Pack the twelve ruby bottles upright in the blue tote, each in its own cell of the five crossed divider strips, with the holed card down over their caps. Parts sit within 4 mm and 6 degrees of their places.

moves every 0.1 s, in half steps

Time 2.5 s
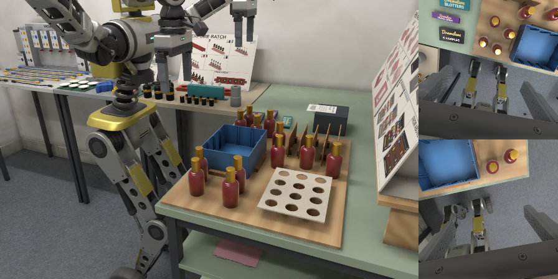C525 R478556451500600500461500408110e412489425 L528540517500600500461500408110e528498588

hold
B500500498
B500500491
B500500482
B500500473
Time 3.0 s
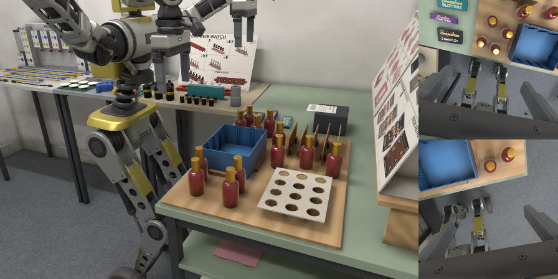C525 R476556450500600500458500409110e409489425 L527540514500600500458500409110e529498585

L499500498 B500500465
B500500457
R497500499 B500500449
B500500442
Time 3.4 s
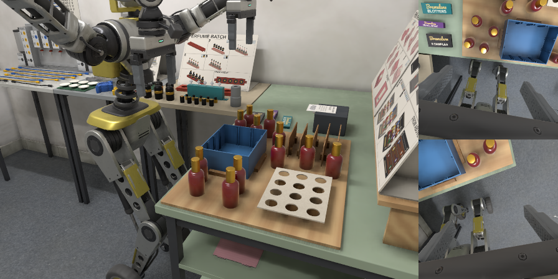C525 R464556445500600500447500415110e395489429 L523540502500600500447500415110e534498572

L499500498 B500500436
B500500431
B500500427
B500500423
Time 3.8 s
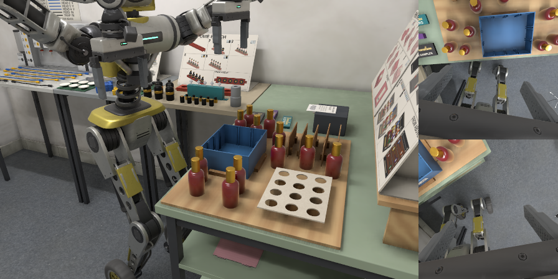C525 R444556440500600500431500427110e373489438 L514540483500600500431500427110e538498550

B500500420
B500500418
B500500417
B500500417
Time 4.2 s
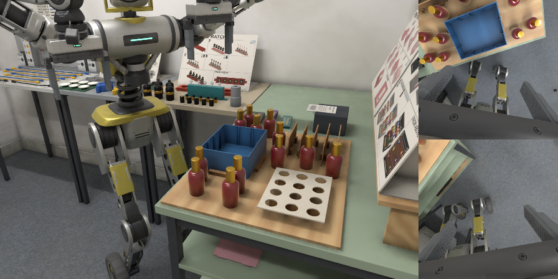C525 R419556439500600500416500446110e350489455 L497540465500600500416500446110e538498523

B500500419
B500500421
B500500424
B500500428
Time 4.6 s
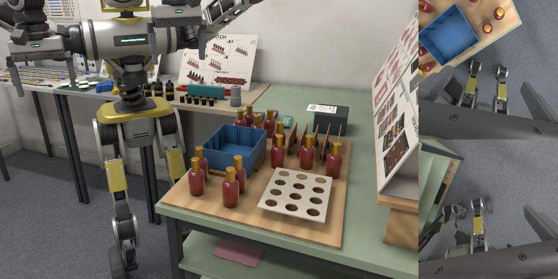C525 R396556445500600500405500468110e332489476 L478540451500600500405500468110e531498498

B500500433
B500500438
B500500445
B500500452
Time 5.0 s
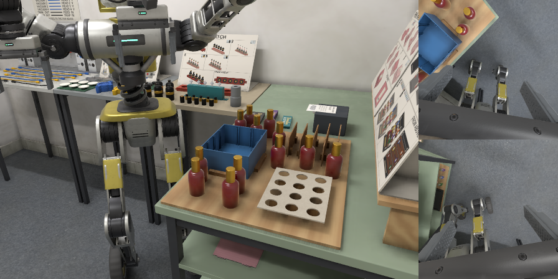C525 R379556453500600500401500486110e322489496 L460540443500600500401500486110e521498480

B500500460
B500500468
R502500499 B500500476
L503500501 B500500485
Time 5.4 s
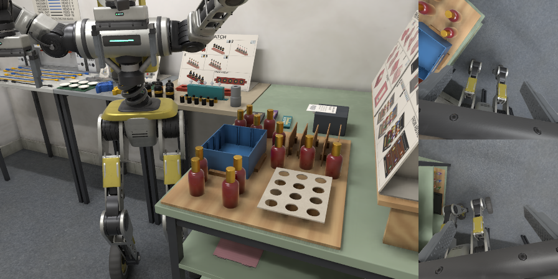C525 R370556458500600500400500496110e318489507 L450540441500600500400500496110e515498471

B501500494
B510500499
B525500501
B539500500
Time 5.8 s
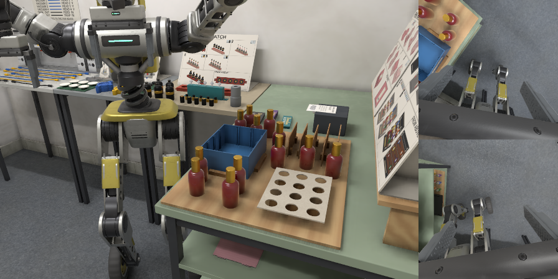C525 R370555455500600500400500497110e318489503 L450540437500600499400500497110e515498466

B547500500
B545500499
B535500500
B518500500
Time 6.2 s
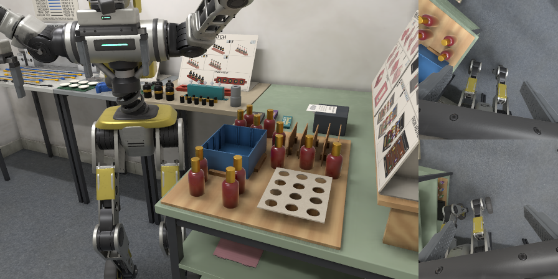C525 R370556437500600500400500497110e318489485 L450540419500600500400500497110e515498447

B504500504
B498500513
B498500525
R503500497 B499500537
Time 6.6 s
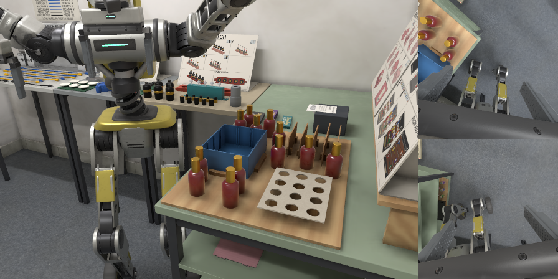C525 R373556433500600500400500494110e320489480 L454540418500600500400500493110e518498450

L504500498 B500500548
R502500499 B500500558
B501500565
B501500571
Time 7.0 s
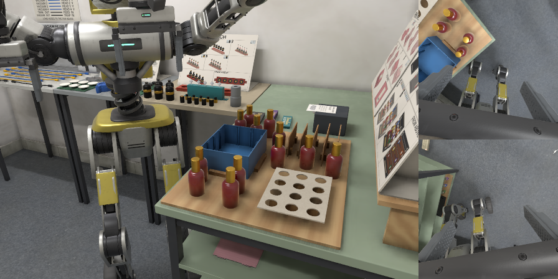C525 R386556425500600500402500480110e328489462 L468540422500600500402500480110e528498465

B500500575
B500500578
L501500502 B500500578
B500500577
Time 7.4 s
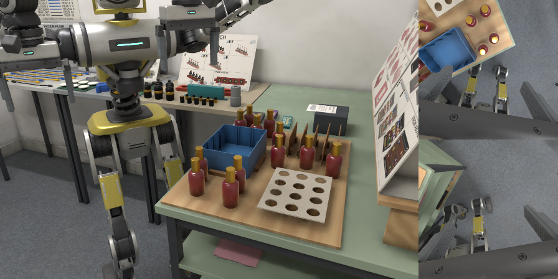C525 R410556417500600500410500455110e343489440 L490540435500600500410500455110e537498489

B500500573
B500500567
B500500560
B500500551
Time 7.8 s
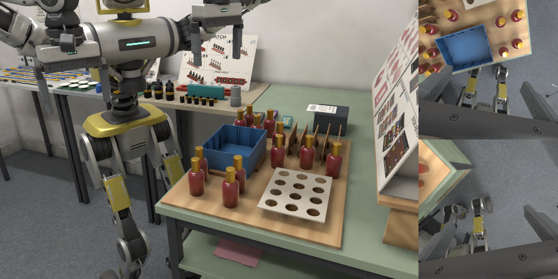C525 R431556415500600500421500438110e360489423 L506540449500600500421500438110e540498511

B500500541
L499500498 B500500530
B500500518
R497500499 L497500497
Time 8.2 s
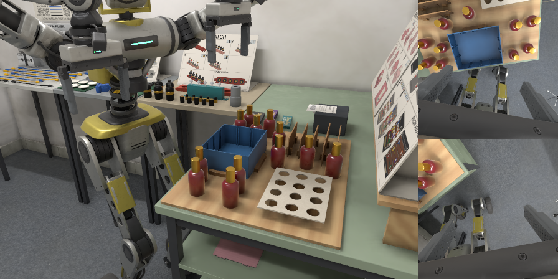C525 R440556415500600500428500431110e369489417 L512540456500600500428500431110e540498522

L497500499
hold
hold
hold
hold
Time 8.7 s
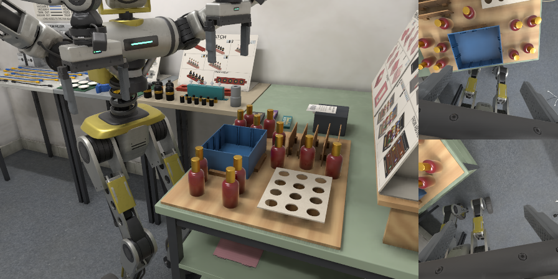C525 R440556415500600500428500431110e369489417 L512540456500600500428500431110e540498521

L519510503500488500495
L540524506500474500484
L566540510500456500500
L585550514500442500488
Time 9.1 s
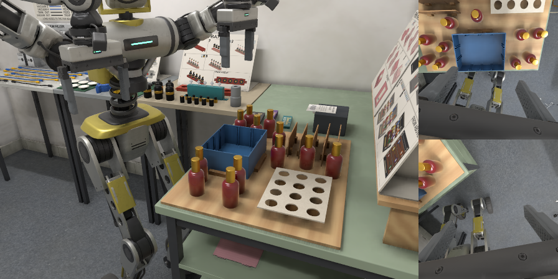C525 R440556415500600500428500431110e369489417 L519545457500600500442500419094e542500525

L597558516500436500500
L601560516500432500488
L601560516500432500500e518526529
L602560518500432500488e514524522
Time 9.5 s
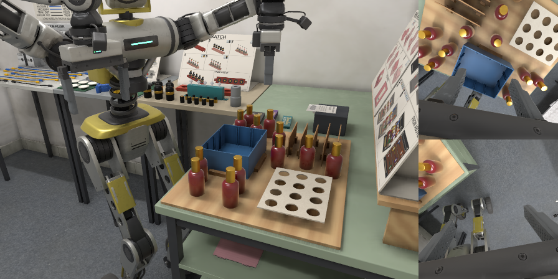C525 R440556415500600500428500431110e369489417 L541557460500600500488500401070e547507532

L601560516500432500500e513526518
L603562515499432498488
L603560515499432498500
L602560518500432500489
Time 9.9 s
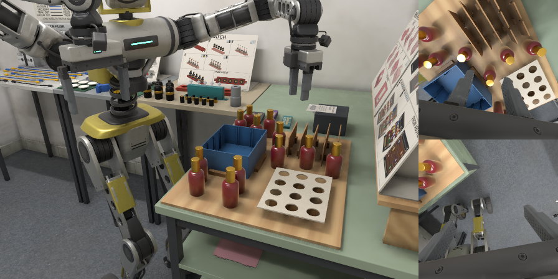C525 R440556415500600500428500431110e369489417 L563570464500600500538500408046e550513535

L601560516500432500500
L603562515501432497488
L601566514501432497500
L593570513500438500497
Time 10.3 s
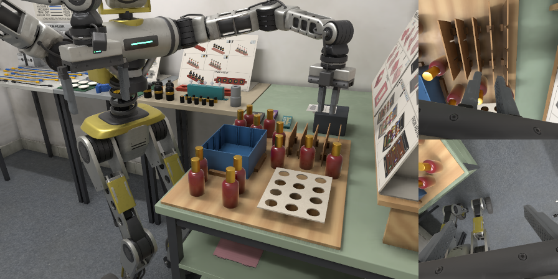C525 R440556415500600500428500431110e369489417 L585584467500600500579501438023e551522530

L568576509499454498500
L539574504499472498500
L518548501
L505520498499498498500
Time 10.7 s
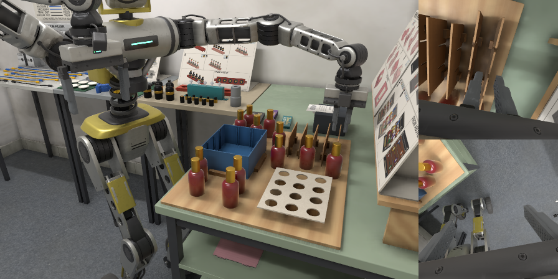C525 R440556415500600500428500431110e369489417 L595598469499600500591501459020e551531524

L501504497
hold
hold
L497516499
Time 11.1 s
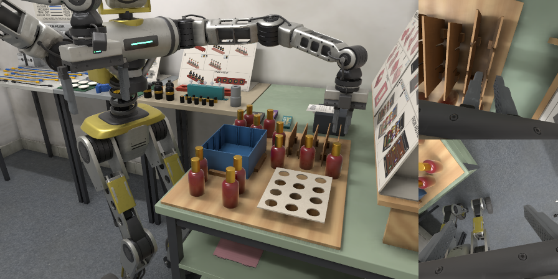C525 R440556415500600500428500431110e369489417 L596599469500600500591500459020e551531524

L497530499
L497538499
L500534500
L500524500
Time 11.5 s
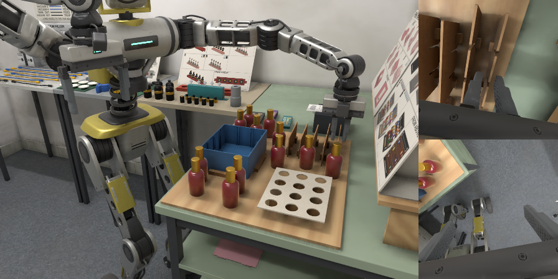C525 R440556415500600500428500431110e369489417 L595606469500600500591500459020e550535523

L502510499500500500480
L499504498
hold
hold
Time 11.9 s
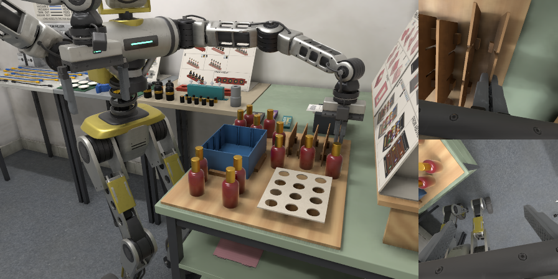C525 R440556415500600500428500431110e369489417 L595607469500600500591500459002e550536522

L500502500
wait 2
L500482500
L500458500
L500424500
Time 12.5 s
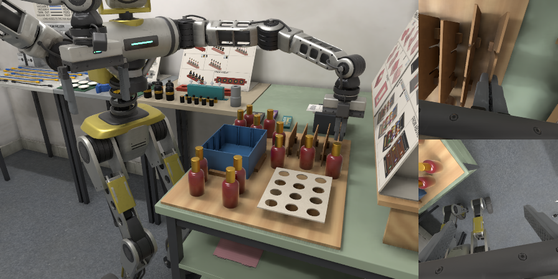C525 R440556415500600500428500431110e369489417 L595603469500600500591500459002e550533523

L497400499e500444509
L487388499
L469394499
L435424496
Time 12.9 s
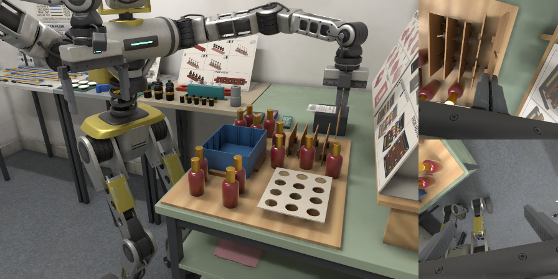C525 R440556415500600500428500431110e369489417 L592581468501600500591499459002e550521527

L403456493
L384482491
L379496489
L377502490
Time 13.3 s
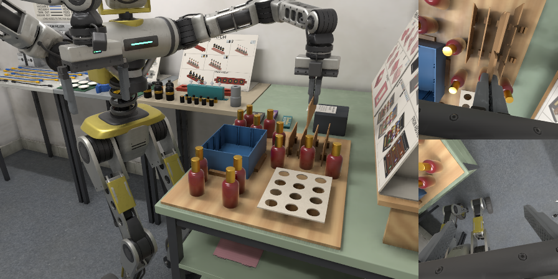C525 R440556415500600500428500431110e369489417 L572575467501600500591499459002e550515536

L380500491e495480509
L377500490e493478494
L377502490e492478486
L379504489
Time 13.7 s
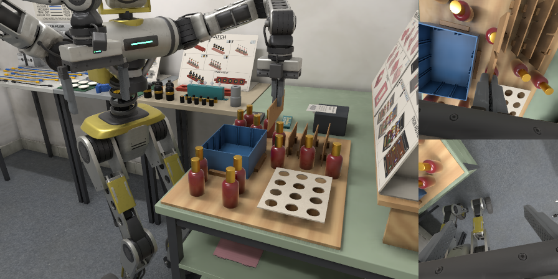C525 R440556415500600500428500431110e369489417 L543575465501600500591499459002e549510536

L384508491
L407526494
L437540496
L468534497
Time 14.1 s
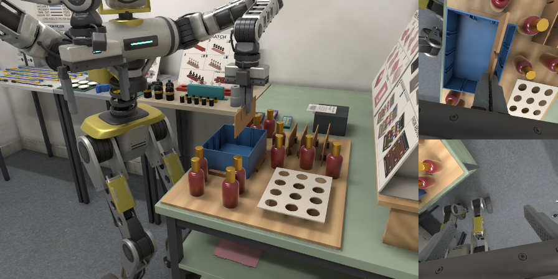C525 R440556415500600500428500431110e369489417 L523580463501600500591500459002e548509529

L490518498
L500506500
hold
hold
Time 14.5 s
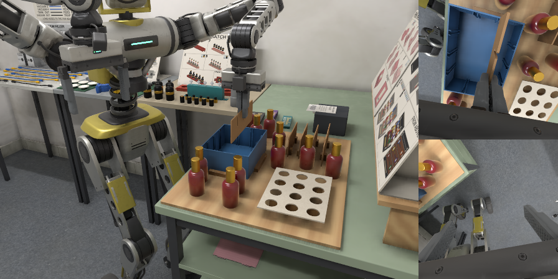C525 R440556415500600500428500431110e369489417 L522582463500600500591500459002e548510528

hold
L502520499
L503538501
L503542501
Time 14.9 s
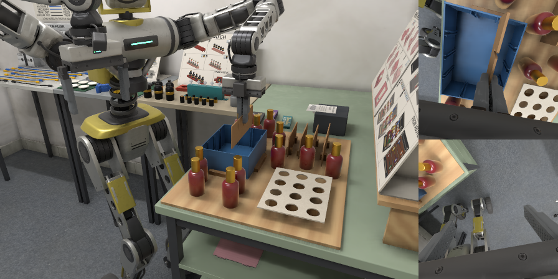C525 R440556415500600500428500431110e369489417 L522588463500600500591500459002e548512528

L500536500
L500544500
L500554500e501516488
L500558500
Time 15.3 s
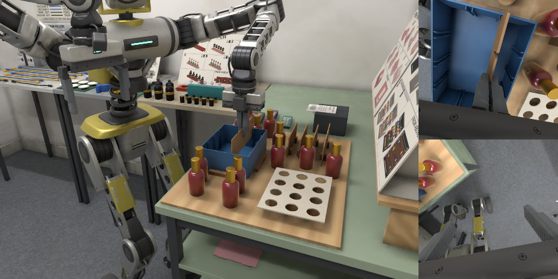C525 R440556415500600500428500431110e369489417 L522598463500600500591500459002e549516525

L500554500
L500542500
L500528500
L500514500
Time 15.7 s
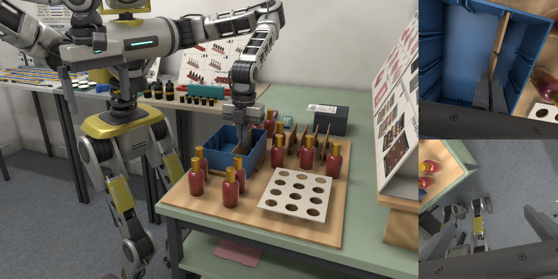C525 R440556415500600500428500431110e369489417 L522606463500600500591500459002e549520523

L500506500500500500518
L500500500
L500498500
hold
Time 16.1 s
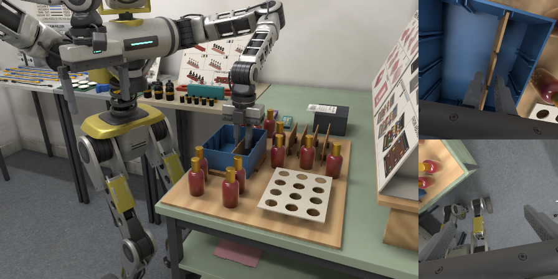C525 R440556415500600500428500431110e369489417 L522606463500600500591500459020e549521523

hold
hold
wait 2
L500478500
L504452500
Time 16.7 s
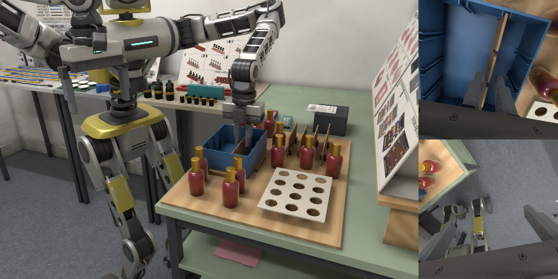C525 R440556415500600500428500431110e369489417 L522603463500600500591500459020e549520523

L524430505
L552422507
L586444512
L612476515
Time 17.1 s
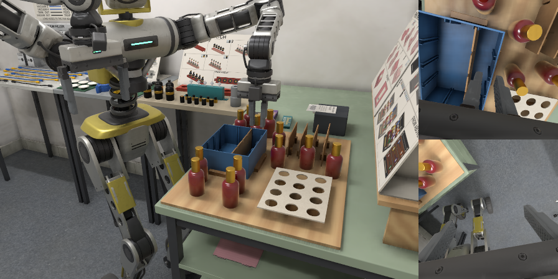C525 R440556415500600500428500431110e369489417 L536590465500600500591500459020e550515532

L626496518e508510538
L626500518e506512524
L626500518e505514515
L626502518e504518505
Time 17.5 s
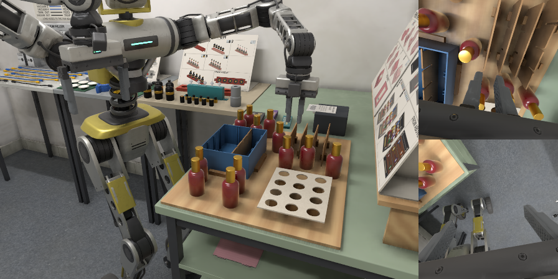C525 R440556415500600500428500431110e369489417 L563589469500600500591500459020e552518538

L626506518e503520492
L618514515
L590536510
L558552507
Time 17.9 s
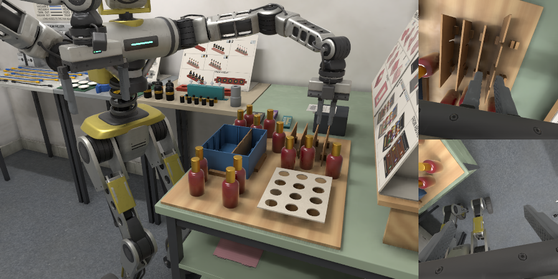C525 R440556415500600500428500431110e369489417 L585595472499600500591501459020e552523535

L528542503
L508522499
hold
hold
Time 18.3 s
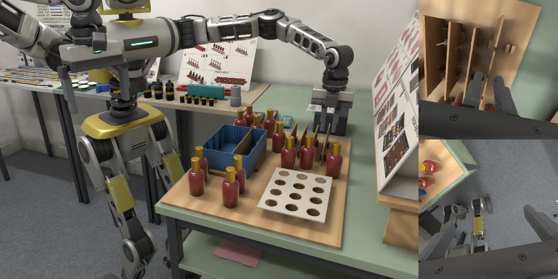C525 R440556415500600500428500431110e369489417 L588599472500600500591500459020e552527533

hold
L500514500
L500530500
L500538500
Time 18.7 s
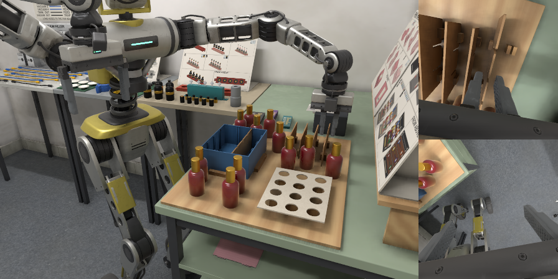C525 R440556415500600500428500431110e369489417 L588603472500600500591500459020e552528532

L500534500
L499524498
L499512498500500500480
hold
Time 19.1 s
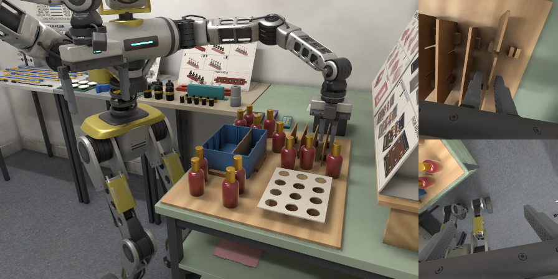C525 R440556415500600500428500431110e369489417 L588607472500600500591500459006e552531531

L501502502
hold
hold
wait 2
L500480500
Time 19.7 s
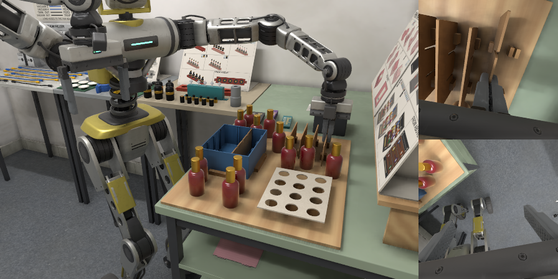C525 R440556415500600500428500431110e369489417 L588607472500600500591500459002e552531531

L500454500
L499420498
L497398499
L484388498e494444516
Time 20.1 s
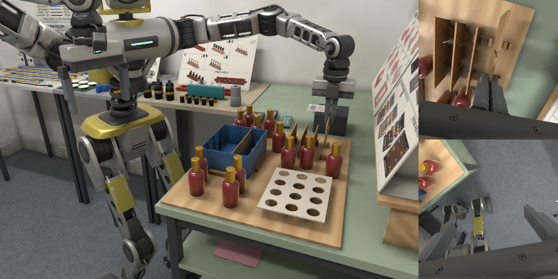C525 R440556415500600500428500431110e369489417 L587589472500600500591500459002e552524534

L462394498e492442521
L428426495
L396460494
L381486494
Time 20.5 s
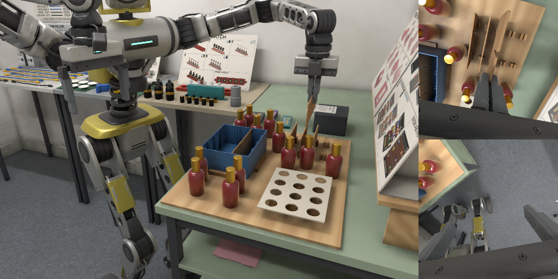C525 R440556415500600500428500431110e369489417 L570575471501600500591499459002e551514540

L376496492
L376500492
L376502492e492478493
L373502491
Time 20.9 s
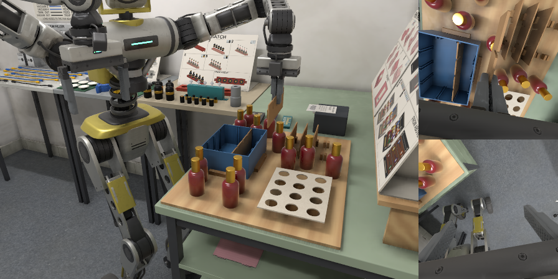C525 R440556415500600500428500431110e369489417 L543575470501600500591499459002e550510541

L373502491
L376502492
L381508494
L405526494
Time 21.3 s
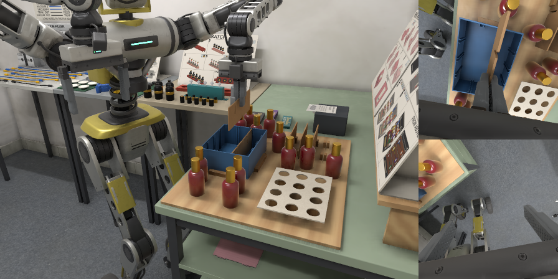C525 R440556415500600500428500431110e369489417 L518576468501600500591499459002e547506534

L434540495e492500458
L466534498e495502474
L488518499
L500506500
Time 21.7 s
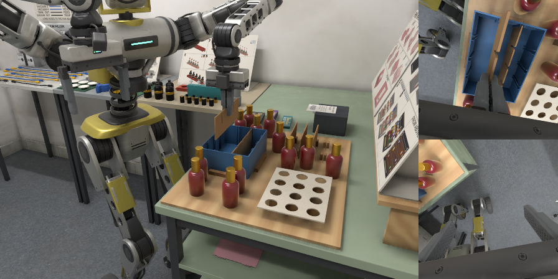C525 R440556415500600500428500431110e369489417 L511582468500600500591500459002e546506528

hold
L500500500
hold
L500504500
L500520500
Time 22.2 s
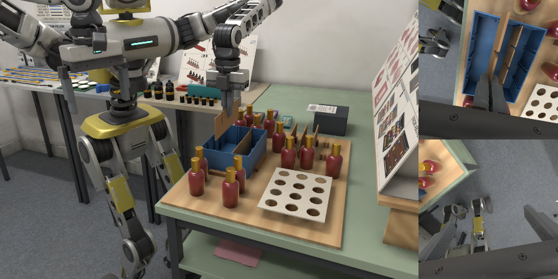C525 R440556415500600500428500431110e369489417 L511583468500600500591500459002e546507528

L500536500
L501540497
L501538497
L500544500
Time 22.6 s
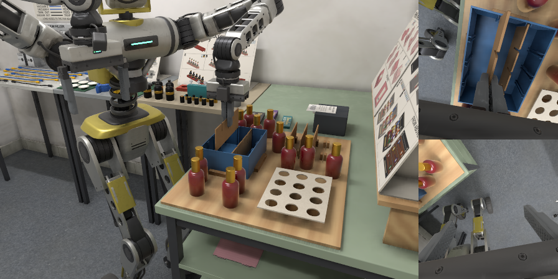C525 R440556415500600500428500431110e369489417 L511592468500600500591500459002e547511525

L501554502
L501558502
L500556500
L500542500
